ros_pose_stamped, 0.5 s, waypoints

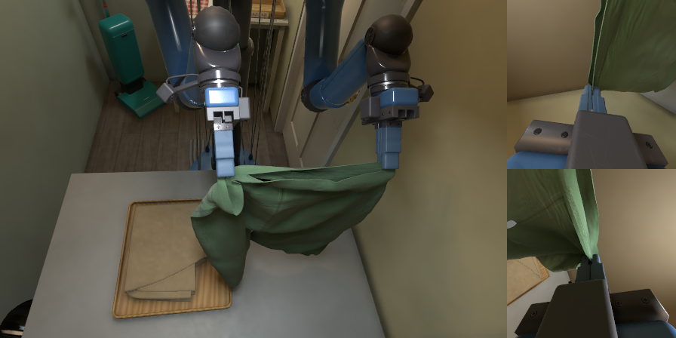R 637 -76 551, 82 3 -57, 57 1 82, 5. L 638 217 551, 82 -3 -57, -57 0 -82, 3. Base. Camera 898 -102 937, -55 15 -82, 12 99 10
right_pose: {position: {x: 0.6375, y: -0.0759, z: 0.5506}, orientation: {x: 0.620, y: 0.634, z: 0.334, w: 0.319}}
right_gripper: {position: 0.0054}
left_pose: {position: {x: 0.6376, y: 0.2167, z: 0.5507}, orientation: {x: -0.623, y: 0.631, z: -0.338, w: 0.315}}
left_gripper: {position: 0.0028}
base: {forward: 0.0000, left: 0.0000, turn_left: 0.000}

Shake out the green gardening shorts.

right_pose: {position: {x: 0.6378, y: -0.0843, z: 0.5502}, orientation: {x: 0.627, y: 0.628, z: 0.326, w: 0.327}}
right_gripper: {position: 0.0000}
left_pose: {position: {x: 0.6382, y: 0.2254, z: 0.5501}, orientation: {x: -0.630, y: 0.625, z: -0.328, w: 0.325}}
left_gripper: {position: 0.0009}
base: {forward: 0.0001, left: 0.0000, turn_left: 0.000}
